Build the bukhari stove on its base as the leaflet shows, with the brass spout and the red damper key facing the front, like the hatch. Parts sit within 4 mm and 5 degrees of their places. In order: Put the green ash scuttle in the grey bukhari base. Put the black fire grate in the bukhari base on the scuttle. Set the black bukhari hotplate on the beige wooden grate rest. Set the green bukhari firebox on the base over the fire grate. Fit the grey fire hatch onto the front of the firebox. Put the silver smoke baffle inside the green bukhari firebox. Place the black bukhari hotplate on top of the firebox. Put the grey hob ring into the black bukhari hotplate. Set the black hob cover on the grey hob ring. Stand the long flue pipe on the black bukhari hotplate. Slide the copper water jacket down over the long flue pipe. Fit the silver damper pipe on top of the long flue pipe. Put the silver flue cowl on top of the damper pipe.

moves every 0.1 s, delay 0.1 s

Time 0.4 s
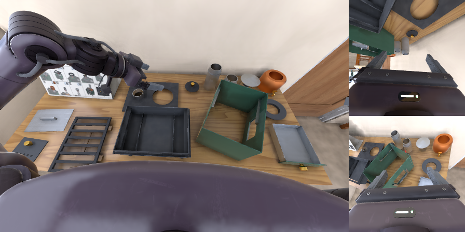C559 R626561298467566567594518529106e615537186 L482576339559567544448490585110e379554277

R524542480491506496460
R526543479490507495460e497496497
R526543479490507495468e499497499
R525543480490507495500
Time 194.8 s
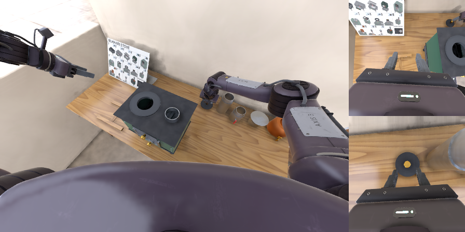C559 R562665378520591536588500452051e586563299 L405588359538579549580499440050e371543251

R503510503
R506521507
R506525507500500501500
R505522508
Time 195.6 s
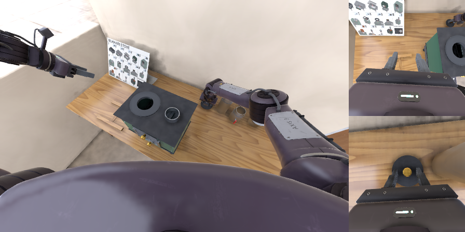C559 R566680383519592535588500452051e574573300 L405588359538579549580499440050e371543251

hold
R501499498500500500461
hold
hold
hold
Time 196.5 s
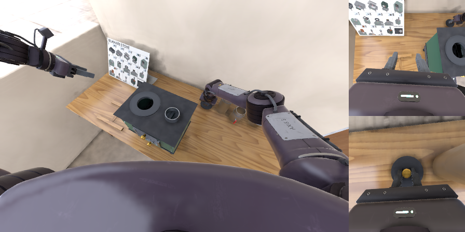C559 R566680384519591536587500452023e573574300 L405588359538579549580499440050e371543251

R501497499
R501490499
R501481499
R501477498
R501478498
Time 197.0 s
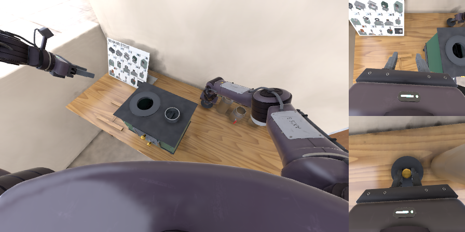C559 R566676383519591536588500452023e576571300 L405588359538579549580499440050e371542251

R501486498
hold
hold
hold
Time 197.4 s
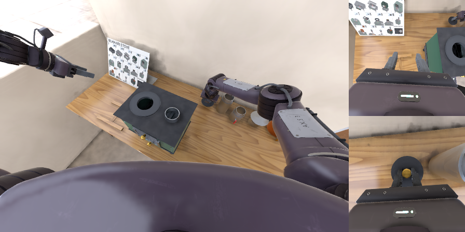C559 R566671383519591536587500452023e580568300 L405588359538579549580499440050e370543251

R496486497500497500500
R492473494500494500500
R489461493501491500500
R486455491501489500500e519471499
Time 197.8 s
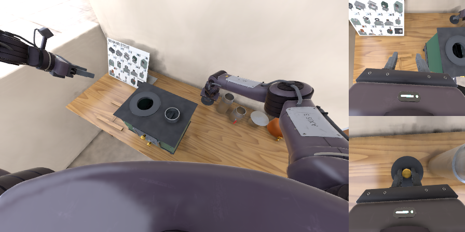C559 R563664382517591537590500457023e583564300 L405588359538579549580499440050e371543251

R484451491500488500500
R484451491499487500500
R484450491500487500500
R484449491500488500500
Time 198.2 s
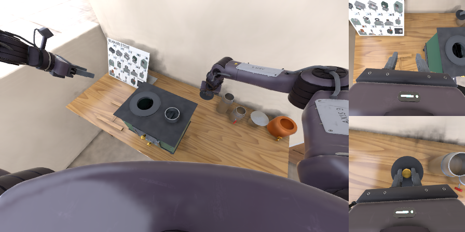C559 R556643379510591539597500475023e592551298 L404588359538579549580499440050e371543251

R484450491500488501500
R484450491500487501500
R484450490500487500500e503474496
R482450490500487500500
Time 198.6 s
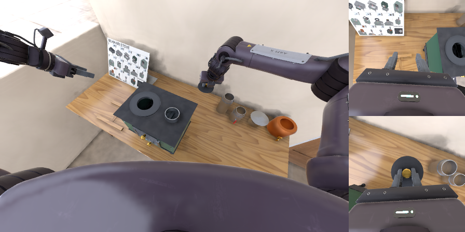C559 R549622375502591541600501494023e598541295 L405588359538579549580499440050e370542251

R478452488500486500500
R473456486500486500500
R466465482500486500500
R460475479500485500500
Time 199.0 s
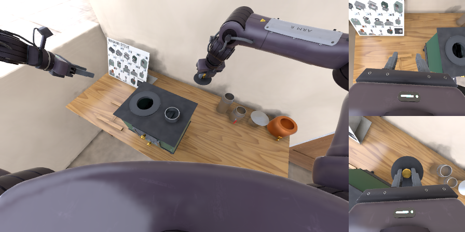C559 R538602370494591540599500515023e598530294 L404587359538579549580499440050e370542251

R456486477501486500500
R454494476501487501500
R454498475500487501500
R454498475500487500500e476496511
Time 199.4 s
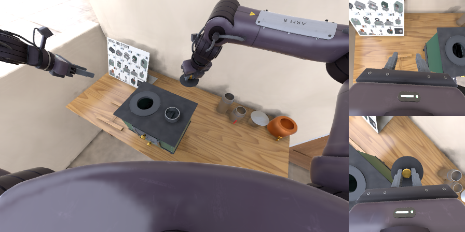C559 R518597360485591538593500536023e593527296 L405587359538579549580499440050e371542251

R454498475500488500500e473495511
R454498475500488500500e473497510 L501499498
R454498475500487501500e472499509
R455498475500487501500e471499508
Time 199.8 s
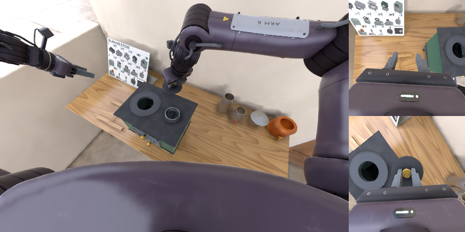C559 R496598350478591534585500553023e582526301 L405588359538579549580499440050e371542251

R455497475501488500500
R455497475501488500500
R456499476500488500500
R460502478500489501500
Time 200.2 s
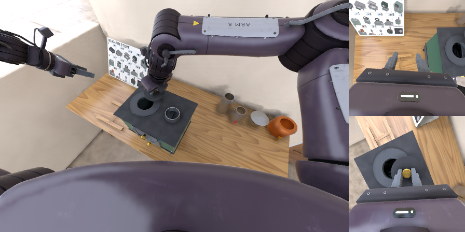C559 R475597340472591530573500569023e569525304 L405587359538579549580499440050e371542251

R474508485500492501500
R489513492
R498509497
hold
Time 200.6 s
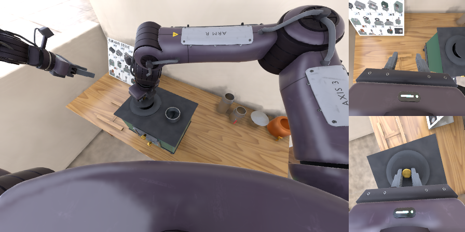C559 R465602334469591527566500575023e560527306 L405587359538579549580499440050e371542251

hold
R501498498501499500500
R501498498
hold
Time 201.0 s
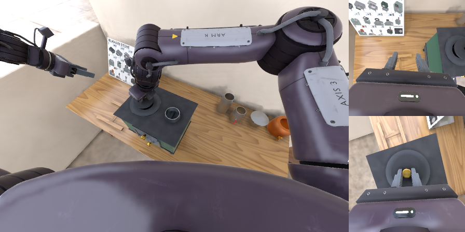C559 R465603334469591527565500576023e559528306 L405587359538579549580499440050e371542251

hold
R503500498
R503502498500501500500
R503503498
R502503499
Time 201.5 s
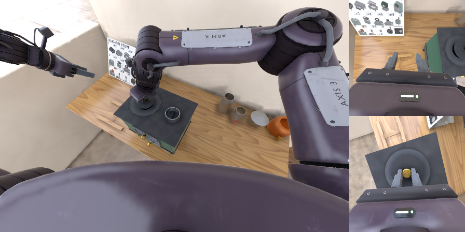C559 R466603334469591527566500575023e560528306 L405587359538579549580499440050e371542251

R501504499
R501504498
R501504498
R501503498
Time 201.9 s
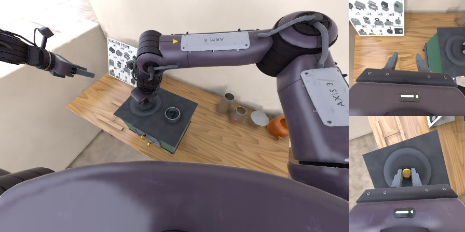C559 R466606334469591527566500575023e560529306 L405587359538579549580499440050e371542251

R502503499
R502502499
R501500499
R501499498
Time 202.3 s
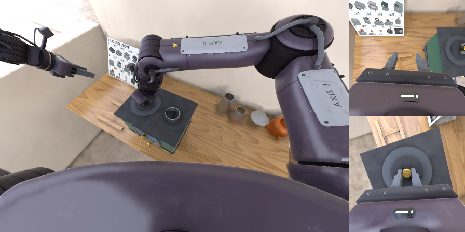C559 R466608334469591527566500575023e560530306 L405587359538579549580499440050e371542251

hold
hold
R501500499500500500520
hold
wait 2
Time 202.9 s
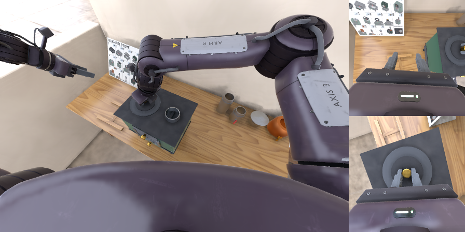C559 R466608335469591527566500575030e559531306 L405587359538579549580499440050e371542251

hold
hold
hold
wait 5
R503493497
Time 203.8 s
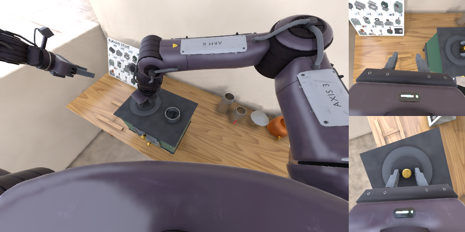C559 R466608335469591527566500575043e559531306 L405587359538579549580499440050e371542251

R507482493
R516475494500501500500
R529474497499503500500
R541481502499506499540
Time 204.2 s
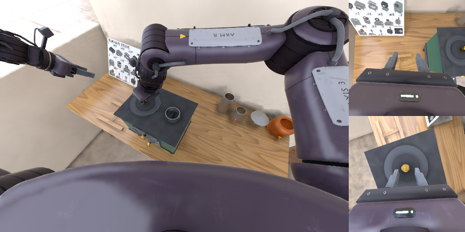C559 R471600333470591527567500574043e563527306 L405587359538579549580499440050e371542251

R548491509499508499540e535493492
R551498513499510499540
R553500514499510499540
R552500514499510499540
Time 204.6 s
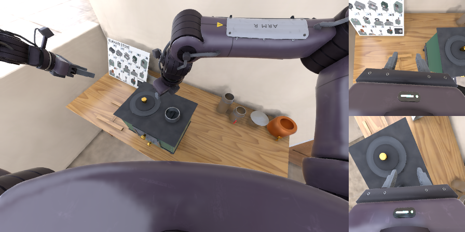C559 R492597337474592530576500565063e579524302 L405587359538579549580499440050e371542251

R553500513499510499530
R553499513499510499500
R552499514499510500500
R553500514500510500500
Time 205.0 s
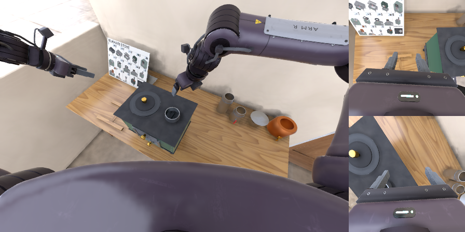C559 R515597344480593532585500552100e595526295 L405587359538579549580499440050e371542251

R553500513500510499500
R552499513500510499500e522502482
R552499514500509499500e521501481
R552502514500510500500e519504482
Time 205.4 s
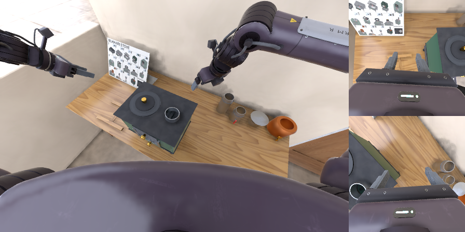C559 R538597350486593534592500539100e608528286 L405587359538579549580499440050e371543251

R551507513501511500500
R549515512501511500500
R546523512501511500500
R542531511501510499500
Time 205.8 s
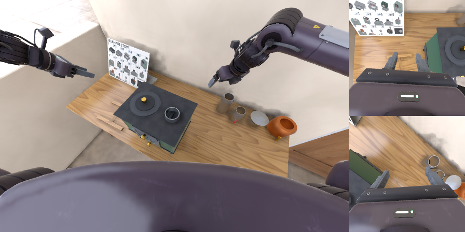C559 R560602356491593537597500523100e616532277 L404588359538579549580499440050e370543251

R538535509501510500500
R535538508501511500500
R534540508502510500500
R532540508502509500500e501512500
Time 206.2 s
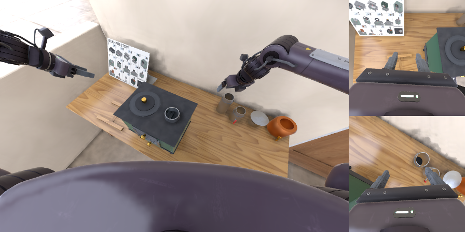C559 R577619360498592538600500507100e619539274 L404588359538579549580499440050e370543251

R531540507501510500500
R526533506502509500500
R519525504501506500500
R512514502501503500500
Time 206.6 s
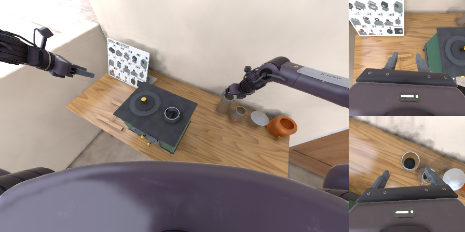C559 R589635363503592540600500494100e620544273 L404587359538579549580499440050e370542251

R505505500
hold
hold
hold
hold
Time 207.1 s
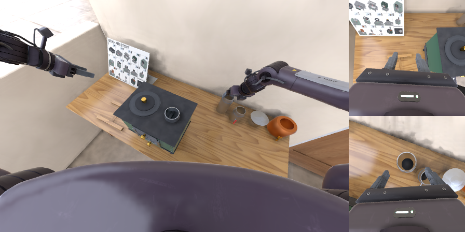C559 R591637364504591540600500492100e620546273 L404587359538579549580499440050e370543251

hold
R499499500
hold
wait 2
R501508502500501501500
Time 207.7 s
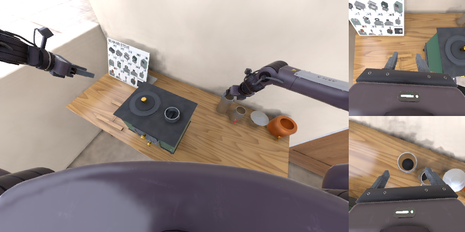C559 R591637364504591540600500492100e620546274 L404587359538579549580499440050e370542251

R501518506
R501522507
R501521508
R501520507
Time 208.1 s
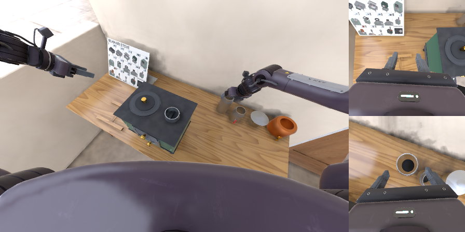C559 R591644367503592540600500491100e618549277 L404587359538579549580499440050e370542251

R501518507
R501517507501500500500
R501518507
R500516507
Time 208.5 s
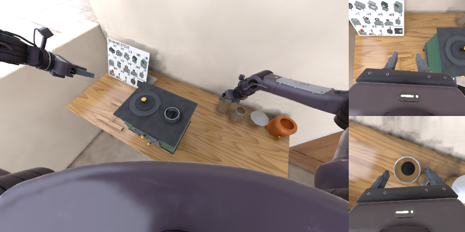C559 R592653370503591540600500491100e614553281 L404587359538579549580499440050e370543251

R501513505
R501507502
hold
hold
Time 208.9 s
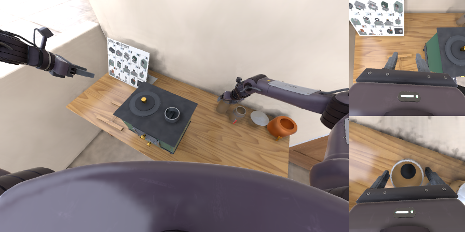C559 R592659373503591540600500491100e611556283 L404587359538579549580499440050e370542251

R500499499500500500464
hold
hold
hold
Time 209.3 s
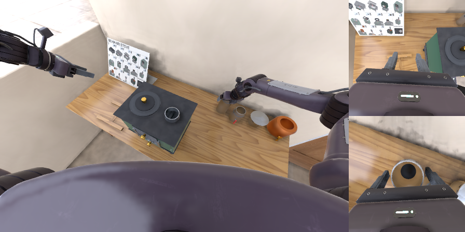C559 R592659373503591540600500491100e611556284 L404587359538579549580499440050e370542251

hold
hold
hold
hold
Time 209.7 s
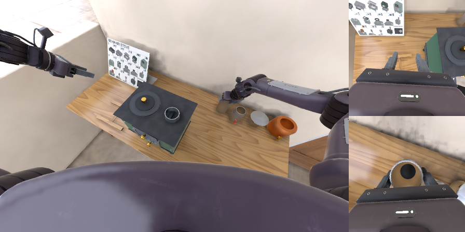C559 R592659373503591540600500491076e611556284 L404587359538579549580499440050e370542251

R500498499
R500490499
R501481499
R501478499
R501481498
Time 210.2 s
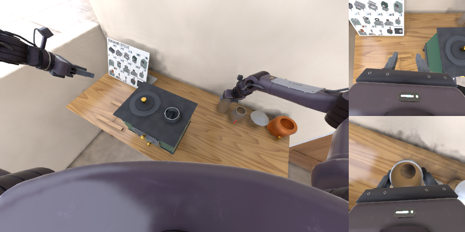C559 R592654373503591540600500491076e612554282 L404587359538579549580499440050e370542251

R500488499e499492502
hold
hold
R501499499
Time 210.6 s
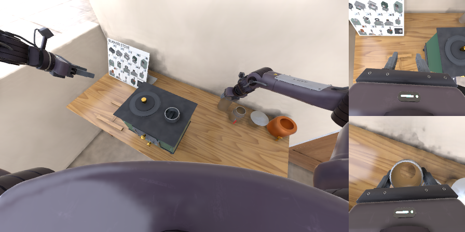C559 R592650373503591540600500491076e613551282 L404588359538579549580499440050e370543251

hold
hold
R501498498
hold
hold
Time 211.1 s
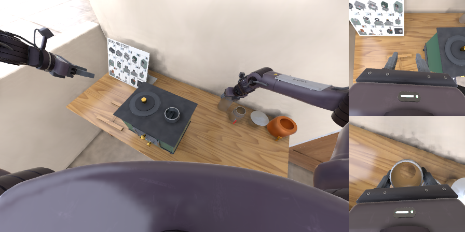C559 R592650373503591540600500491076e613551282 L404588359538579549580499440050e370543251

hold
R495488496500496500500
R489476492500491500500
R484465489501487500500
R481459487501485500500
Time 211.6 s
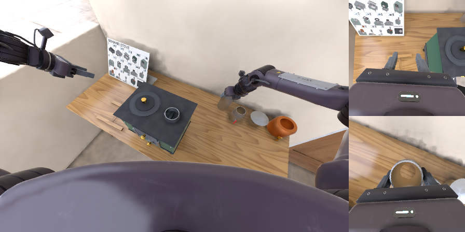C559 R590645371501591540600500498076e615549280 L404588359538579549580499440050e370543251

R479456486500483500500
R478456486499482501500
R479456487500482501500
R479455487500482500500
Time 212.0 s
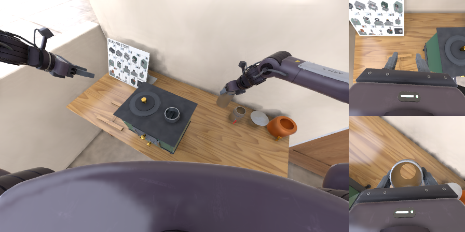C559 R580627366490591540597500523076e619542274 L404588359538579549580499440050e370543251

R478455486500483500500
R478455485500483500500e499481497
R477456484500482500500e497483500
R475456484500483500500e496486502
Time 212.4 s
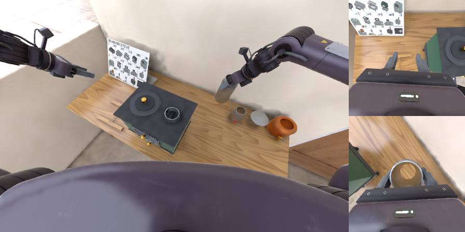C559 R571607360480591536588500548076e621534270 L404587359538579549580499440050e370543251

R473458483500484500500e495485503
R471460481500485500500e494483503
R468463479500486501500
R466465478500487501500
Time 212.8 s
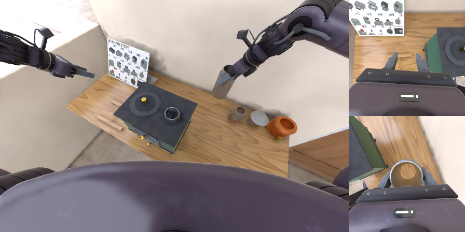C559 R559589353472591530573500568076e620528270 L404588359538579549580499440050e370543251

R466468478499488500500
R465469477500489500500
R464469477500489500500e487477505
R465469477500489500500e486475504
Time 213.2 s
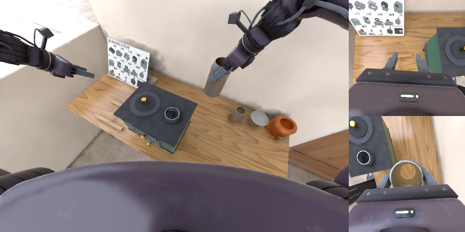C559 R543575344467591524559500581076e616522273 L404588359538579549580499440050e370543251

R463474475500489500500e485481507
R461481474500490500500e484486510
R460490474500491501500e484490512
R459499473500491501500e484494513
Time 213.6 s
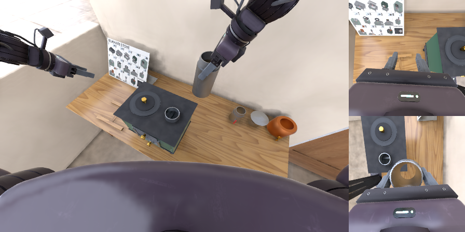C559 R526564334464591519545500589076e610513275 L405587359538579549580499440050e371543252

R459507472500492501500e482496515
R460512473500494500500
R463516475500495500500
R467517478500495501500
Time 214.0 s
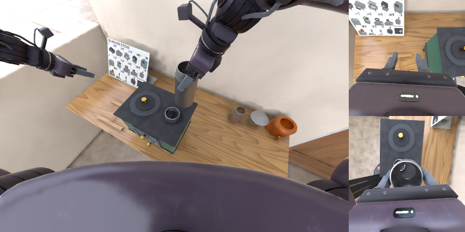C559 R507567322462591514534500594076e602510282 L405587359538579549580499440050e371542252

R479518485
R492517493500499500500e494510511
R500509497
hold
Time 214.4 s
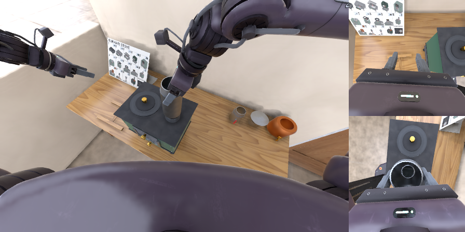C559 R497575316461591512530500595076e597513288 L405588359538579549580499440050e371542252

R501499498
hold
hold
hold
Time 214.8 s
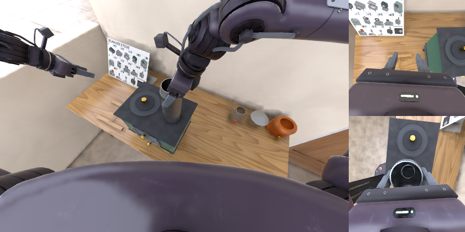C559 R497576316461591512530500595076e596513288 L405587359538579549580499440050e371542252

R502499500
hold
hold
hold
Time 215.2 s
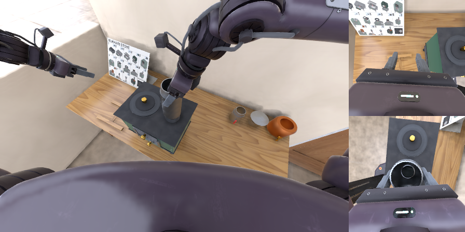C559 R497576316461591512530500595076e596513288 L405587359538579549580499440050e371542251

R501500498
R502502498500499501500
R502504498
R502504499
R502504499
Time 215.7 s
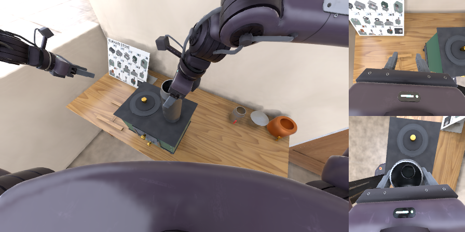C559 R497578316460591512529501596076e597514288 L405587359538579549580499440050e371542251

R501505498
R501505498
R501504499
R502504499
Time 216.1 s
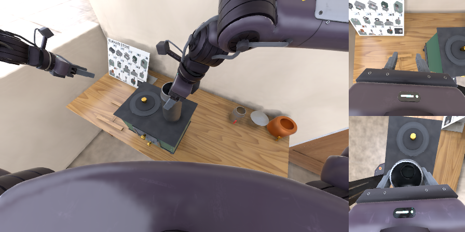C559 R497580316460591512529500596076e597515289 L405587359538579549580499440050e371542251

R502504499
R501504499
R501504498
R501504498
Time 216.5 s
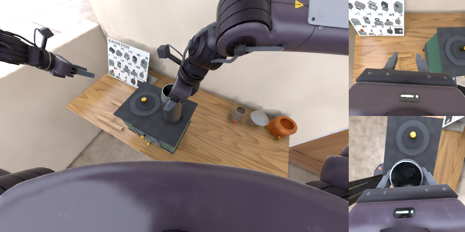C559 R497583316460591512529500596076e597517290 L405587359538579549580499440050e371542251

R501504499
R501504499
R501504499
R501504498
